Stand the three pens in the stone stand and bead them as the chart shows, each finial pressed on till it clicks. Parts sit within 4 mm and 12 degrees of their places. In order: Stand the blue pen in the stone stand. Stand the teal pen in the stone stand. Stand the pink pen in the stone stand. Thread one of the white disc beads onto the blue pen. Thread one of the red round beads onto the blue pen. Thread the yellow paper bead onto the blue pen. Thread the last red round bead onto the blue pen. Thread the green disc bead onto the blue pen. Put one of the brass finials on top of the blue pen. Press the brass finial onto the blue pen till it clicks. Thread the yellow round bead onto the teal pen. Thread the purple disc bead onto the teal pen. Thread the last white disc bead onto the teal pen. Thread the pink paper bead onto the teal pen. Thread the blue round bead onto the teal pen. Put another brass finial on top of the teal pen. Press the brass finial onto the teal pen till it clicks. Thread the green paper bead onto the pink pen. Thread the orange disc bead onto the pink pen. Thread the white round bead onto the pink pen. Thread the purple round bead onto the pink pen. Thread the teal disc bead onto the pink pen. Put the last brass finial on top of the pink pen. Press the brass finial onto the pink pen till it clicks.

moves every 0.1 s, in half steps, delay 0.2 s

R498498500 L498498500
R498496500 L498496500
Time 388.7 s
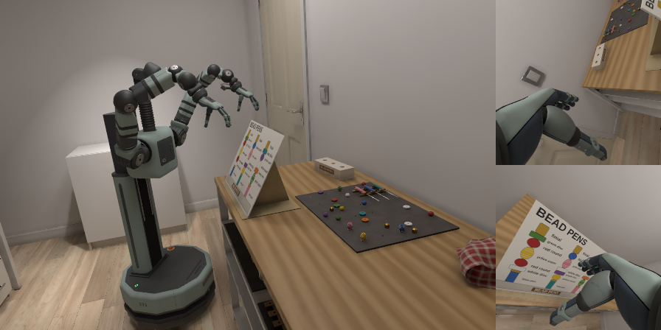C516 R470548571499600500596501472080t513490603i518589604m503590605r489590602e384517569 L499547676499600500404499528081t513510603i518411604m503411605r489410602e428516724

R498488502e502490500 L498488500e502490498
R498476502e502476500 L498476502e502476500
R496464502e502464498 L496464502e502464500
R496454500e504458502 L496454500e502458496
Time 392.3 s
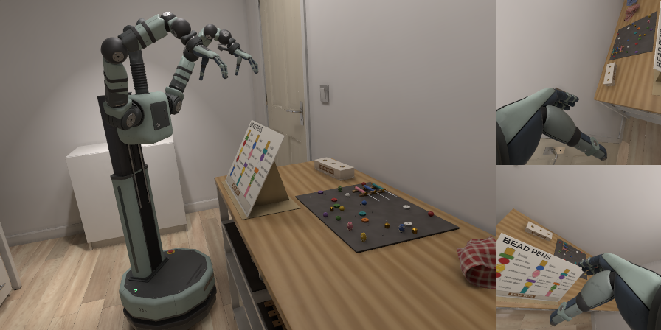C516 R473502558499600500596501472080t513490603i518589604m503590605r489590602e387470558 L502501664499600500404499528081t513510603i518411604m503411605r489410602e431470714

B525457501
B527454500
B529450500
B530447500
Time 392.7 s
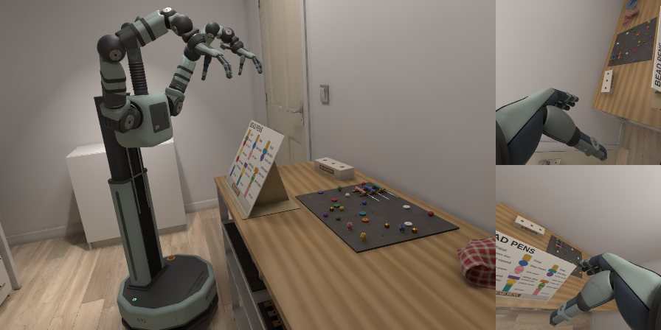C516 R478502540499600500596501472080t513490603i518589604m503590605r489590602e391470540 L507501646499600500404499528081t513510603i518411604m503411605r489410602e435470696

B532444501
B534442501
B536440501
B536439500
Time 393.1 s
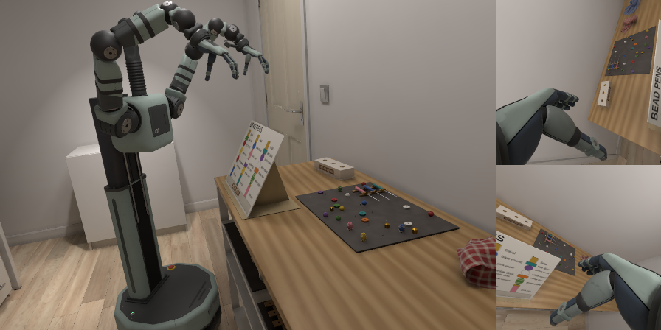C516 R485502514499600500596501472080t513490603i518589604m503590605r489590602e398470515 L513501619499600500404499528081t513510603i518411604m503411605r489410602e441470670

B537436501
B537436501
B537436501
B537436500
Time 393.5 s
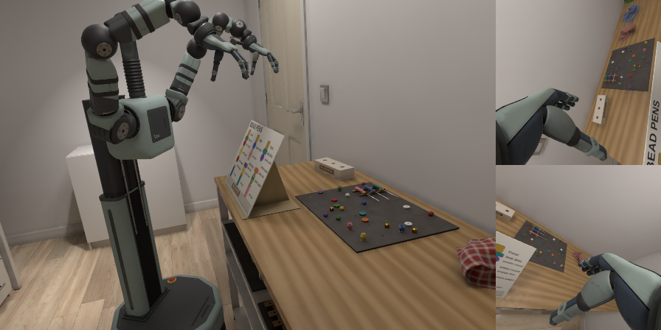C516 R493502484499600500596501472080t513490603i518589604m503590605r489590602e406470485 L521501589499600500404499528081t513510603i518411604m503411605r489410602e449470641

B537436500
B537436501
B536438501
B535440501
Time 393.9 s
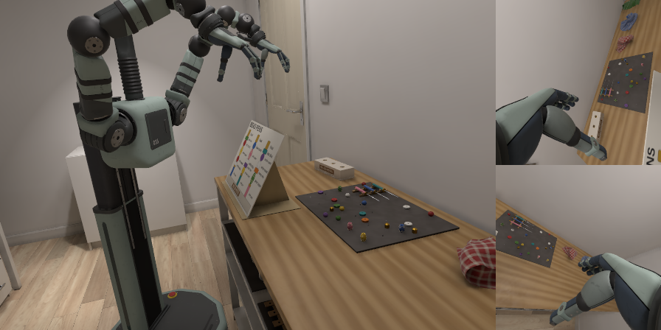C516 R501502452499600500596501473080t513490603i518589604m503590605r489590602e413470454 L529501558499600500404499528081t513510603i518411604m503411605r489410602e456470610

B534442500
B533444500
B531446501
B529450501
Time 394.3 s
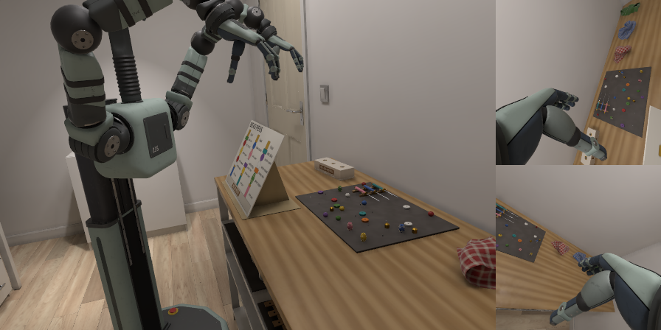C516 R509502420499600500596501473080t513490603i518589604m503590605r489590602e423470418 L537501526499600500404499527081t513510603i518411604m503411605r489410602e466470574

B527453500
B525458500
B523461501
B520465501
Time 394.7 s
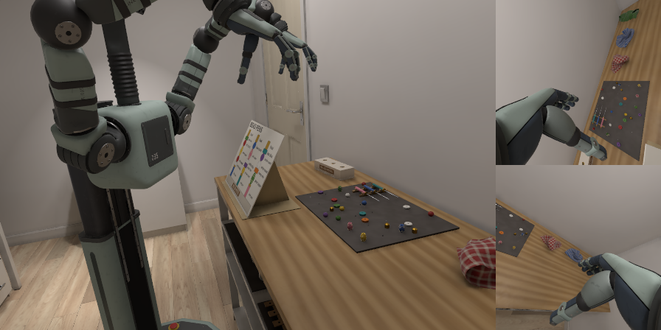C516 R515502399499600501596501473080t513490603i518589604m503590605r489590602e428470400 L542501505499600500404499527081t513510603i518411604m503411605r489410602e470470556

B518470500
B515475500
B512479500
B509484500
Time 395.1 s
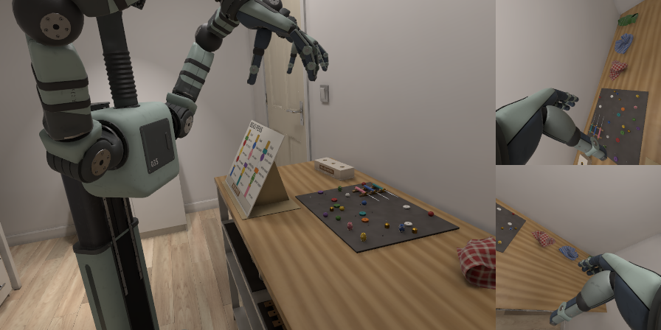C516 R519502383499600501596501473080t513490603i518589604m503590605r489590602e432470383 L547501489499600500404499527081t513510603i518411604m503411605r489410602e474470539

B506489500
B503494500
hold
hold
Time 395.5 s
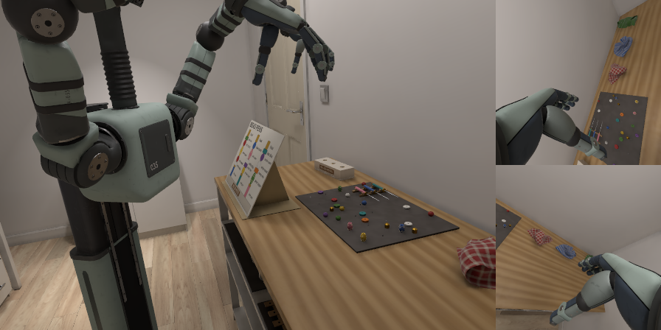C516 R521502376499600501596501473080t513490603i518589604m503590605r489590602e434470374 L548501482499600500404499527081t513510603i518411604m503411605r489410602e476470531

hold
hold
hold
hold
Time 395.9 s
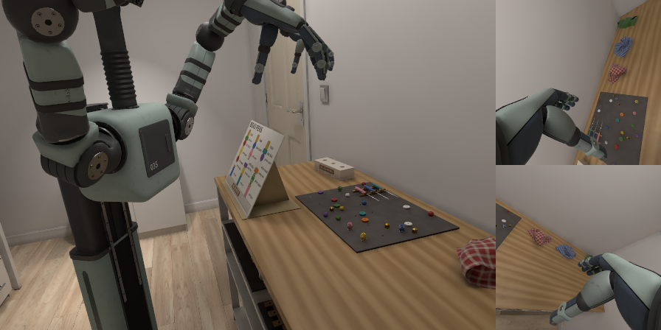C516 R521502377499600500596501473080t513490603i518589604m503590605r489590602e435470374 L548501483499600500404499527081t513510603i518411604m503411605r489410602e477470530

hold
hold
hold
B500500497
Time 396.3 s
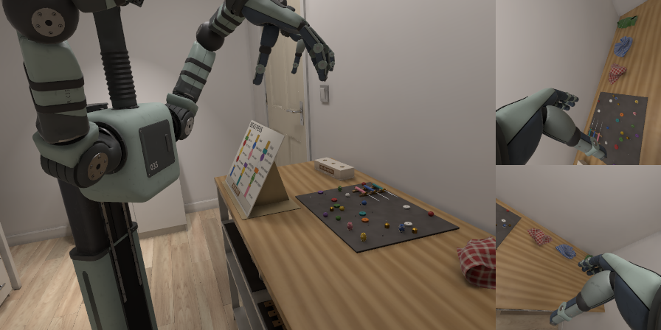C516 R521502377499600500596501473080t513490603i518589604m503590605r489590602e435470374 L548501483499600500404499527081t513510603i518411604m503411605r489410602e477470530

B500502487
B501504472
B501505457
B501507446
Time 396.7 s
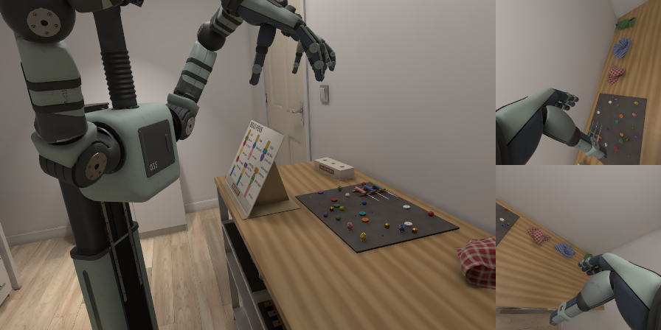C516 R518502373499600500595501469080t513490603i518589604m503590605r489590602e431470374 L549501478499600500405499531081t513510603i518411604m503411605r489410602e480470528

B501508437
B502509430
B502509427
B501509428
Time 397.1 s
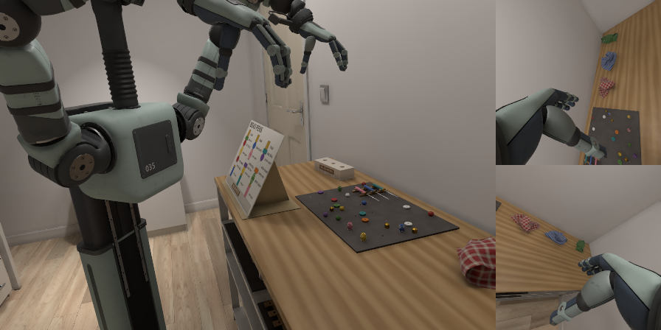C516 R503502360499600500589501455080t513490603i518589604m503590605r489590602e420470374 L551501459499600500411499545081t513510603i518411604m503411605r489410602e488470521

B501509431
B502508437
B501507447
B501505459
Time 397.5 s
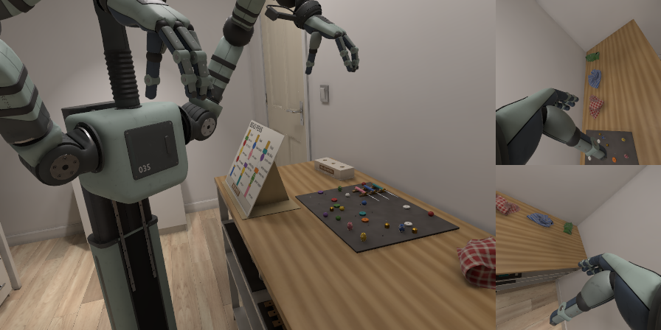C516 R481502347500600501578501437080t513490603i518589604m503590605r489590602e403470378 L548501433499600501423499563081t513510603i518411604m503411605r489410602e500470507

B501503472
B500501487
hold
hold
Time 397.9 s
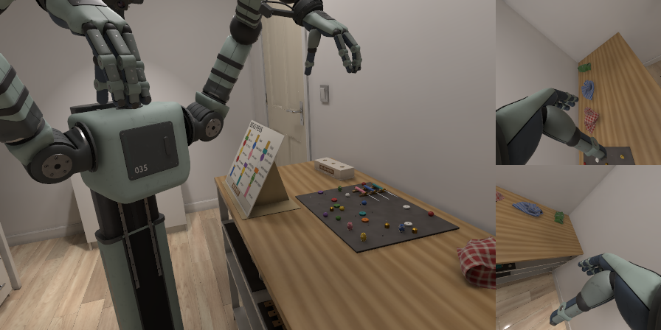C516 R468502341500600501570501429080t513490603i518589604m503590605r489590602e392470382 L545501420499600501430499571081t513510603i518411604m503411605r489410602e506470497

hold
hold
hold
hold
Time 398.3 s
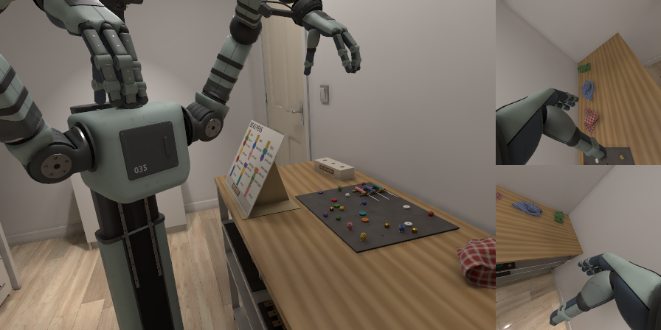C516 R468502342500600501570501429080t513490603i518589604m503590605r489590602e392470382 L545501420499600500430499571081t513510603i518411604m503411605r489410602e506470496

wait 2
E505501
E524504
E554508
E588513
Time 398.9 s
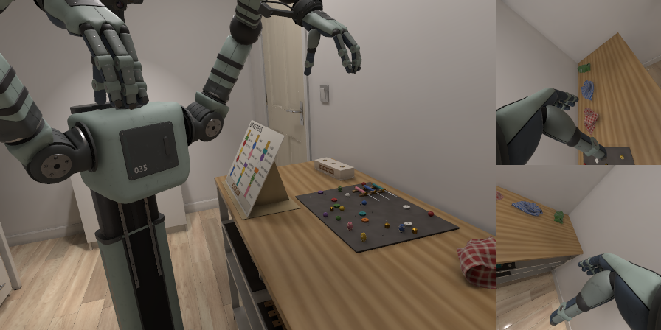C516 R468502342500600501570501429080t513490603i518589604m503590605r489590602e392470382 L545501420499600500430499571081t513510603i518411604m503411605r489410602e506470497

E617517
E635520
E638521
E628520
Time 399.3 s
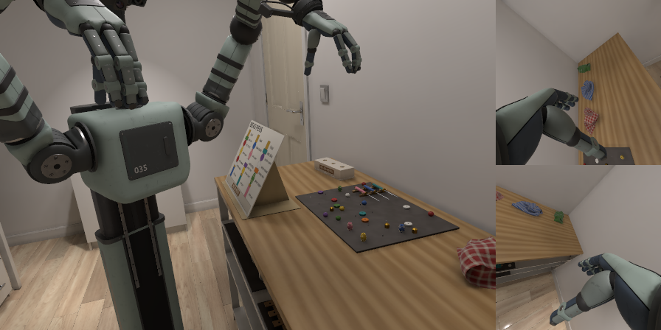C516 R468502341500600501570501429080t513490603i518589604m503590605r489590602e392470382 L545501420499600500430499571081t513510603i518411604m503411605r489410602e506470497

E604516
E570511
hold
hold
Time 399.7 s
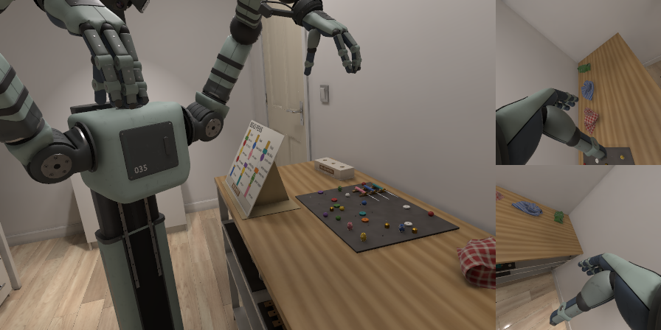C516 R468502342500600501570501429080t513490603i518589604m503590605r489590602e392470382 L545501420499600500430499571081t513510603i518411604m503411605r489410602e506470497

hold
hold
hold
hold
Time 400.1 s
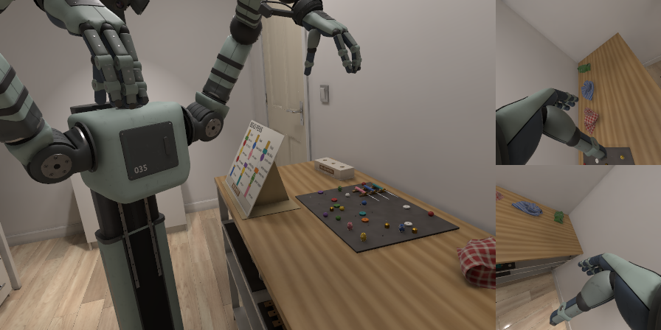C516 R468502342500600501570501429080t513490603i518589604m503590605r489590602e392470382 L545501420499600500430499571081t513510603i518411604m503411605r489410602e506470496

hold
Lm500501500
Li498500500m500516499r500509501
Li497500500m500537488r500536496
Li496500500m501546468r502553473
Li497500500m502534463r502543457
Lr502519463
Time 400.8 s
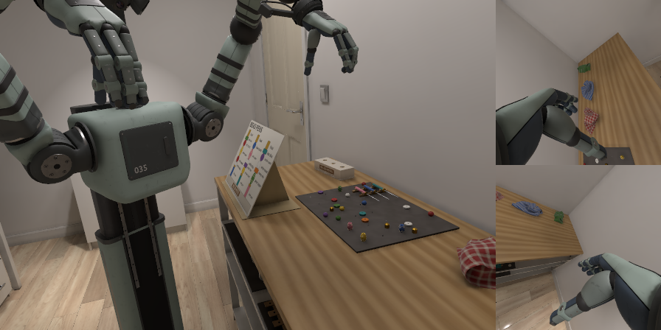C516 R468502342500600501570501429080t513490603i518589604m503590605r489590602e392470382 L545501420499600500430499571073t513510603i515411604m503439599r489435601e506470496

hold
Lm500501494r500501494
Lr500500496
L503508512503498499500t500497501i500503501
